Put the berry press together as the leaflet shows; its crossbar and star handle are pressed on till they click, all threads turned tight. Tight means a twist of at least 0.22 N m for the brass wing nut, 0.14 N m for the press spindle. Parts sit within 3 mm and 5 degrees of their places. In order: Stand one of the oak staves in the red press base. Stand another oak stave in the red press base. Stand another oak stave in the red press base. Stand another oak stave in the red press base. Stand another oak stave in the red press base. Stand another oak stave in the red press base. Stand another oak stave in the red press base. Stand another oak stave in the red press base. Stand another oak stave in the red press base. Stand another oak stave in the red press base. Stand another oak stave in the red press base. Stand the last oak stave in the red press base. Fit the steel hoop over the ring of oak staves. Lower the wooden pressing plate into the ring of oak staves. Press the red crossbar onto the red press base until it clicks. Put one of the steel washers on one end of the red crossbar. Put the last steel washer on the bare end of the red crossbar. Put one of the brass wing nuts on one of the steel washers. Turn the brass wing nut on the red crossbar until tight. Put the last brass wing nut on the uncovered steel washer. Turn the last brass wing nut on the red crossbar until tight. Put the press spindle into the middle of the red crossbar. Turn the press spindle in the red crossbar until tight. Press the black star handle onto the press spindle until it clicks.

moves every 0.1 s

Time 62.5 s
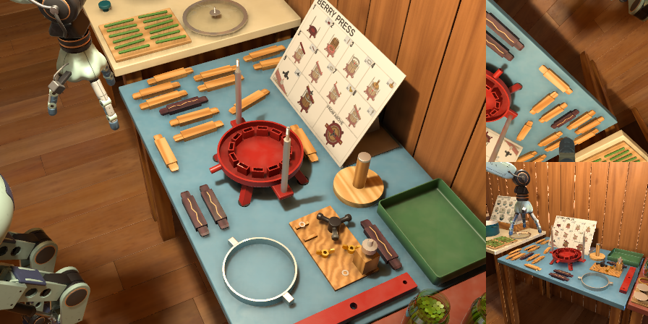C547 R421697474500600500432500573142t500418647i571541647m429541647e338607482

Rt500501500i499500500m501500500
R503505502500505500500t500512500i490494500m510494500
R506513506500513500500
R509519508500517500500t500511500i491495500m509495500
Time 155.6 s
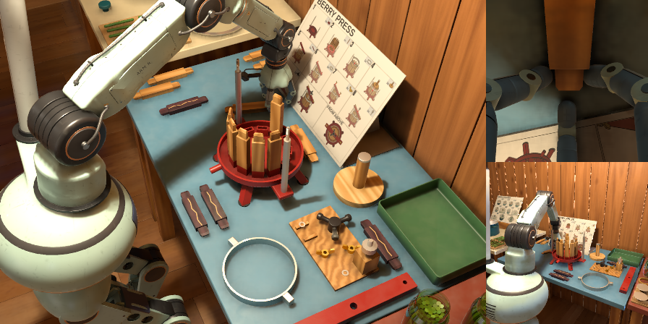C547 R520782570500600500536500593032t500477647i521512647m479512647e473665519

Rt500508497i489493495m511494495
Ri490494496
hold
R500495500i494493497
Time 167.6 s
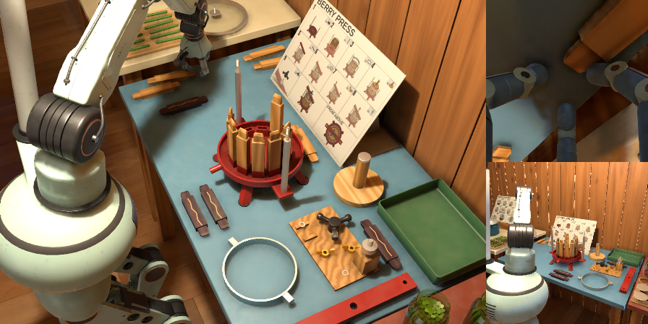C547 R461779609500598521452482586039t500472647i524514647m476513646e444657535

R503500494
R501497498
R500493500
R500486500
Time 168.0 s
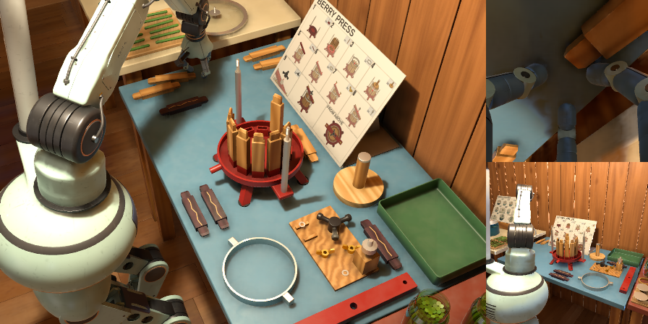C547 R462778608500598521452482586039t500472647i524514647m476513646e445655534

R500481499
R500486499
hold
hold
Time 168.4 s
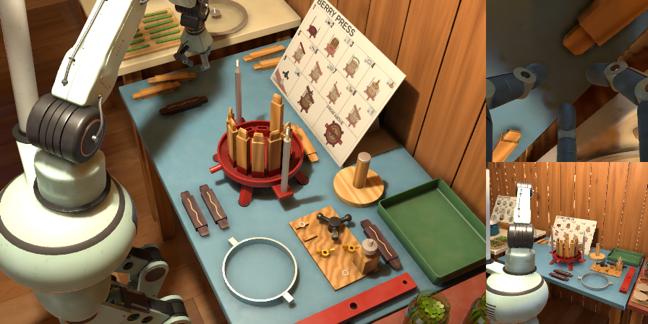C547 R462772608500598521452482586039t500472647i524514647m476513646e444652532

hold
R498498499496514502500
R495496497493529505500
R493497497491537506500
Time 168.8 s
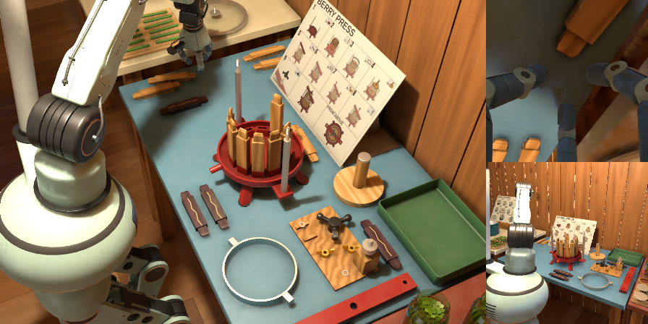C547 R460771607501599514480486597039t500472647i524514647m476513646e443652533

R494498496490539505500
R495501496490536503500
R495502497492531502500
R497502499495518501500
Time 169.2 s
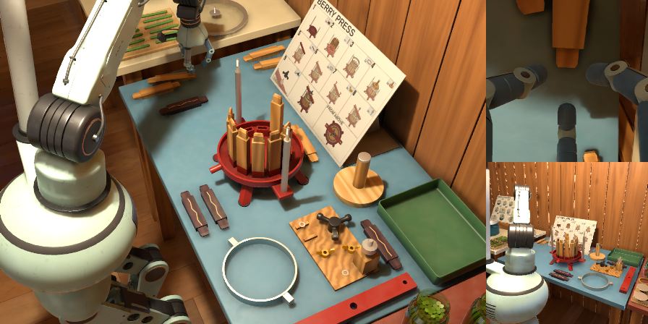C547 R458772605500600502525498597039t500472647i524514647m477513646e441656536

hold
R500500500500501500500
hold
hold
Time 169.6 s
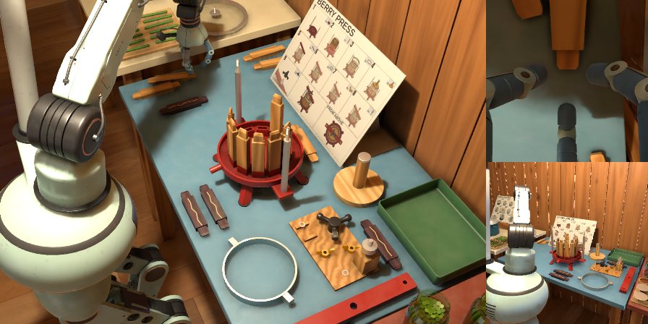C547 R458772605500600500531500595039t500472647i524514647m477513646e441657537

R500512500
R500524499500501500500
R500524499
R500516500
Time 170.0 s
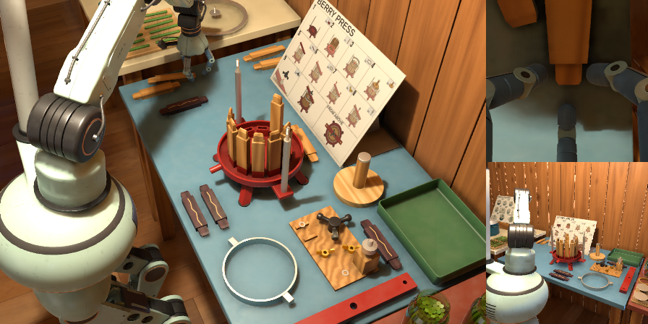C547 R458779605500600500532500595039t500472647i524514647m477513646e442661539

R500508499
hold
R500500500
hold
Rt500506500i495497500m505497500
Rt500511500m509495500
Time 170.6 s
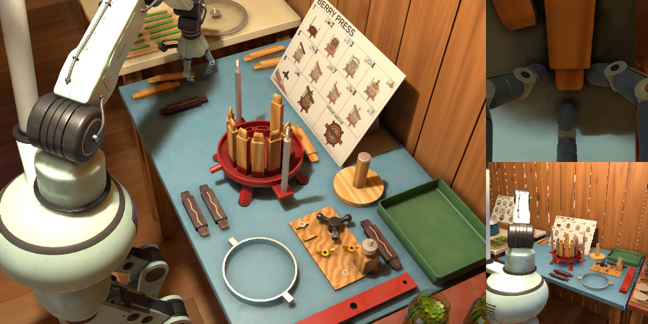C547 R458781604500600500532500595038t500473647i523514647m477513646e442662539

Rt500507500i495497499m506497500
Rt500505500i495497500m504498500
Rt500501499i498498499
Rt500505498i494496497m505497498
Rt500508497i490494495m509495496
